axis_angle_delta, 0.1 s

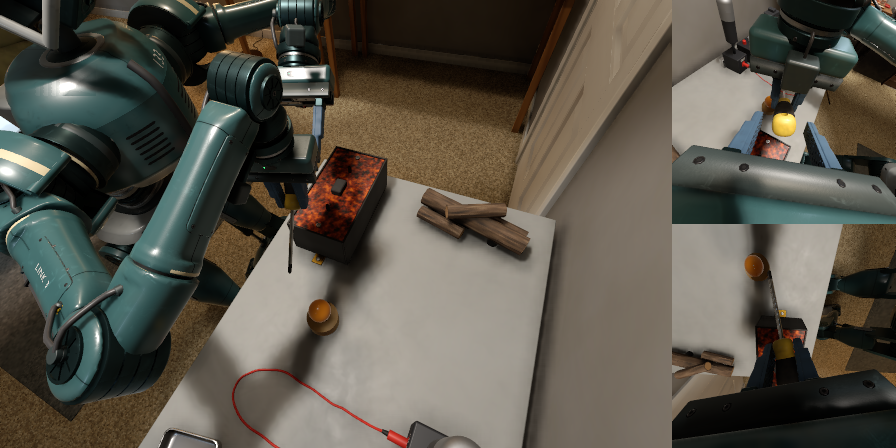R 400 -119 226, -1 6 -100, -100 -10 0, 26. L 394 -50 270, 7 -81 -58, -100 -9 0, 58. Base. Camera 587 -409 628, -22 52 -82, 97 23 -11

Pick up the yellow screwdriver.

right position: 0.0 0.0 0.0; gripper: 0.1
left position: 0.2 -2.1 -1.5; rotation: -0.57 -0.51 0.64 0.1
base: 0.0 0.0 0.0
